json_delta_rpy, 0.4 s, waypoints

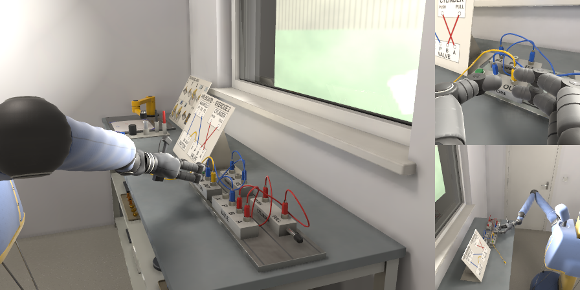R 737 -45 120, 79 53 -31, 53 -84 -10, 15, tips 0 -20 159, 15 18 160, -15 18 160. Base. Camera 571 -1285 538, 18 95 -27, 98 -19 -1

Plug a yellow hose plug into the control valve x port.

{"arm": {"position": {"x": -43.9, "y": 68.0, "z": 2.0}, "rotation": {"roll": -1.7, "pitch": 23.0, "yaw": -16.4}, "thumb": {"thumb_x": 0.0, "thumb_y": 0.3, "thumb_z": -0.4}, "index": {"index_x": 0.0, "index_y": 0.0, "index_z": 0.2}, "middle": {"middle_x": 0.0, "middle_y": 0.8, "middle_z": -0.2}}, "base": {"forward": 0.0, "left": 0.1, "turn_left": 0.0}}
